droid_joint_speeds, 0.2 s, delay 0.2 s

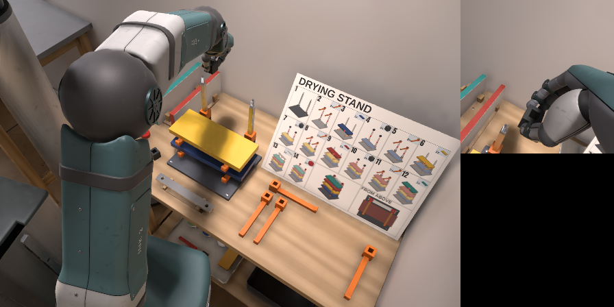R joints -95 26 90 23 29, -22 646 303, -30 9 -95, 31 95 -1, 19, tips 15 30 124, 24 64 125, 6 64 125. Torso joints 608. Base. Camera 244 -38 874, -18 58 -79, 95 30 1

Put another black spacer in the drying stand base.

[0.01, 0.00, 0.00, 0.01, -0.01, 0.96, 0.000, 0.000, 0.000, 0.000, 0.000, 0.000, 0.000, 0.000, 0.000, 0.000, 0.000, 0.000, -0.02]
